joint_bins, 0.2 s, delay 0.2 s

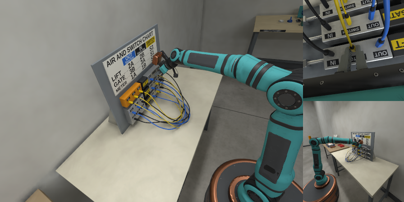R joints 37 6 95 33 39 -46, 745 -423 225, 74 -13 -66, 17 99 0, 12. Camera 409 413 756, 34 -68 -65, -93 -34 -13

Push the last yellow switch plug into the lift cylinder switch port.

129 126 130 128 129 127 0
